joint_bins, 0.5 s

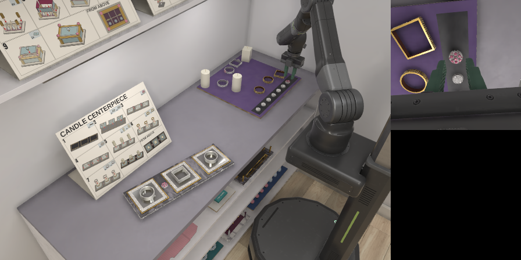R joints 42 61 74 0 46 48, 447 -431 58, 0 0 -100, -100 -1 0, 31. Torso joints 537. Base. Camera -157 1075 1107, 47 -56 -68, -77 -64 -1

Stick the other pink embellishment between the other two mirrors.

128 135 127 128 122 128 72 128 128 128 128
